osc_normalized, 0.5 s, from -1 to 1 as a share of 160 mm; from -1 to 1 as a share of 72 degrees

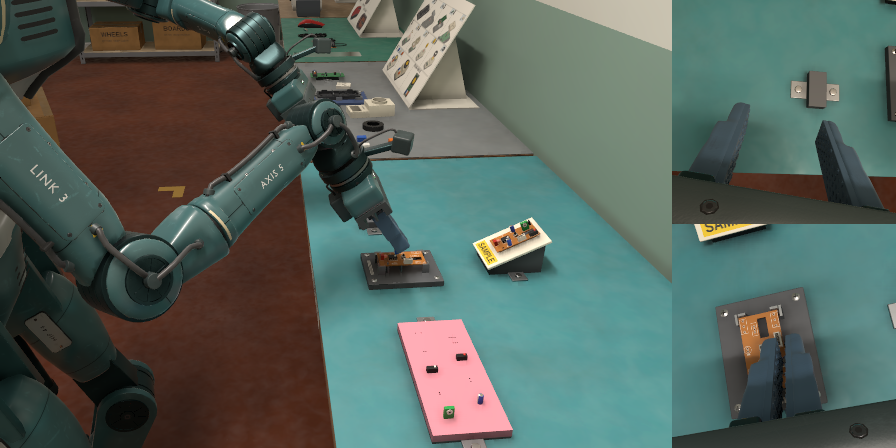R 548 -68 66, 55 -7 -83, -13 -99 0, 5. L 502 170 133, 57 -17 -81, -28 -96 1, 50. Base. Camera 279 -791 494, 21 86 -46, 97 -23 1

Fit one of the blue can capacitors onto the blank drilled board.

[0.001, 0.028, -0.087, 0.000, 0.000, 0.000, 1.00, 0.000, 0.000, 0.000, 0.000, 0.000, 0.000, 0.09, 0.000, 0.000, 0.000]
